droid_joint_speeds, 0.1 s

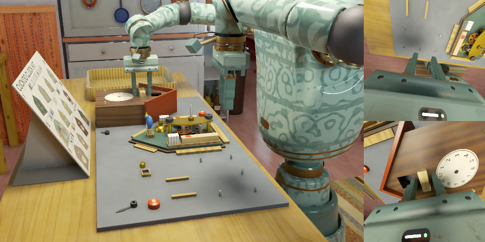R joints 103 44 -98 100 -120 102 -65, 508 -224 96, 0 -1 -100, 100 -4 0, 38. L joints 120 60 -95 132 144 -114 -75, 366 236 198, 1 0 -100, -7 -100 0, 33. Torso joints 296. Base. Camera 641 1027 475, -20 -91 -36, -98 21 -1

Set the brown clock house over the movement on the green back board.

[0.00, -0.02, 0.00, -0.04, 0.01, 0.00, -0.02, 1.00, 0.00, 0.00, 0.00, -0.01, 0.00, 0.00, 0.00, 0.70, 0.000, 0.000, 0.000, 0.00]
